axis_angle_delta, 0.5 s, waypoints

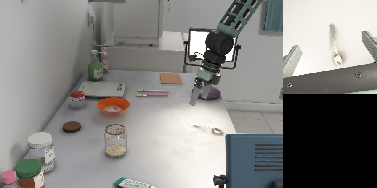R 494 222 113, 14 17 -97, 28 -95 -13, 110. Camera -147 1080 586, 69 -61 -40, -65 -76 2

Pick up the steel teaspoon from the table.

position: 0.7 1.1 -10.4; rotation: -0.77 0.64 0.00 13.1; gripper: 3.5
